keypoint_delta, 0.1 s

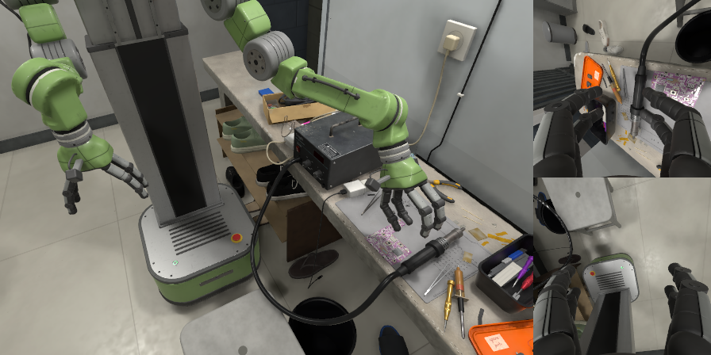R -365 479 481, 3 100 -2, -97 3 -25, 126, tips 18 -74 147, 18 74 147, -18 74 147, -18 -74 147. L 298 540 428, 30 79 -53, -39 61 69, 56, tips 18 36 147, 18 -36 147, -18 -36 147, -18 36 147. Camera 673, -3 67 74, 100 4 0

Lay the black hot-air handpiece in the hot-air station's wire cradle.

R500522500 L500522500499502504502496498t500500500i500500500m500500500r500500500
